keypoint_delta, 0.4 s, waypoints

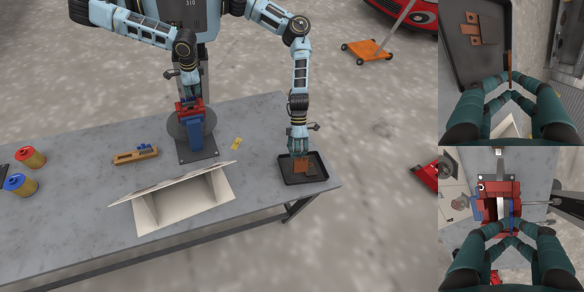R -103 589 643, 0 100 4, -28 -4 96, 0, tips 19 -6 130, 19 8 131, -19 4 130, -19 -4 130. L 338 754 459, 8 77 -64, 10 -64 -76, 0, tips 19 5 130, 19 -8 130, -19 -4 129, -19 5 129. Base. Camera 883, 1 83 56, 100 -1 0

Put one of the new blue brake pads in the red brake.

R500510501500499499500499499t500527482i500457459m500462464r500538464 L500499500500501500500501500t500473482i500542461m500539464r500461465 B500500500
